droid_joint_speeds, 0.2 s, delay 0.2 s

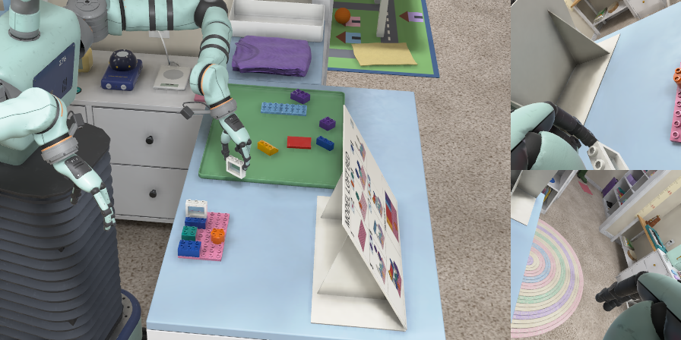R joints 111 117 -84 132 -126 91 -143, 413 -390 272, 0 0 -100, 93 -38 0, 81, tips 13 -10 103, 18 89 104, 3 90 105. L joints 89 51 -76 108 77 -75 84, 540 57 113, 0 1 -100, -93 38 1, 29, tips 13 -10 104, 12 -64 105, 5 -38 53. Torso joints 201. Base. Camera 1026 -1397 1204, -23 77 -59, 95 31 3

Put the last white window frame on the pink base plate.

[0.00, 0.00, 0.00, 0.00, 0.00, 0.01, 0.00, 0.00, 0.000, 0.000, 0.000, 0.000, 0.000, 0.000, 0.000, 0.000, 0.000, 0.42, -1.07, -0.18, -0.75, 0.38, -0.80, 1.33, 0.84, 0.000, 0.000, 0.000, 0.000, 0.000, 0.000, 0.000, 0.000, 0.000, 0.000, 0.000, 0.000, 0.00]
